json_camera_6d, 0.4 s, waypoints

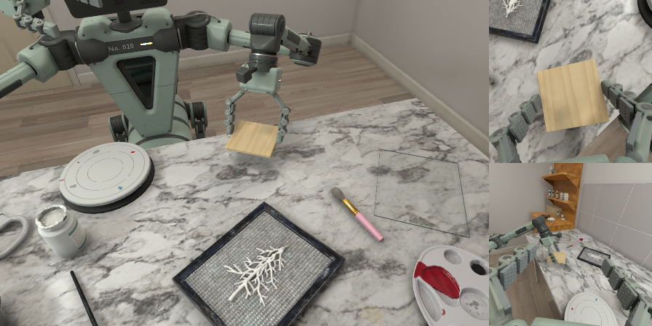R -321 -288 638, 93 34 -15, -36 72 -60, 116. L 23 -63 774, -10 94 33, -95 -20 26, 109. Camera 549, -4 -73 -68
{"right": {"position": [-0.321, -0.288, 0.638], "rotation": [0.099, -0.608, -0.787, -0.359, 0.716, -0.599], "gripper": 0.116}, "left": {"position": [0.023, -0.063, 0.774], "rotation": [-0.308, 0.286, -0.907, -0.946, -0.196, 0.260], "gripper": 0.109}}

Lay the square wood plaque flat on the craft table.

{"right": {"position": [-0.321, -0.288, 0.638], "rotation": [0.100, -0.608, -0.787, -0.360, 0.715, -0.599], "gripper": 0.116}, "left": {"position": [0.140, -0.071, 0.795], "rotation": [-0.048, 0.312, -0.949, -0.998, 0.009, 0.054], "gripper": 0.099}}
